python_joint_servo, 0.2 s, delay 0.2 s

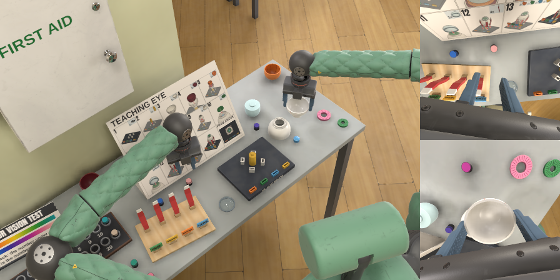R joints 121 48 -122 103 -72 78 -92, 777 -281 117, 0 0 -100, -65 -76 0, 84. L joints 104 52 -91 118 102 -94 -118, 664 202 158, 1 0 -100, -8 -100 0, 37. Torso joints 487. Base. Camera -231 373 1418, 60 -18 -78, -38 -92 -8
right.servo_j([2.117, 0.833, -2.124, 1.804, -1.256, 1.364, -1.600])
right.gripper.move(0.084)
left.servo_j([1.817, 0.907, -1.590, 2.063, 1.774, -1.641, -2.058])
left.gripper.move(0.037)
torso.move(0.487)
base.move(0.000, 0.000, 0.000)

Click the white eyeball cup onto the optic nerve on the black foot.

right.servo_j([2.154, 0.741, -2.078, 1.878, -1.199, 1.367, -1.448])
right.gripper.move(0.074)
left.servo_j([1.814, 1.093, -1.631, 2.046, 1.731, -1.652, -1.854])
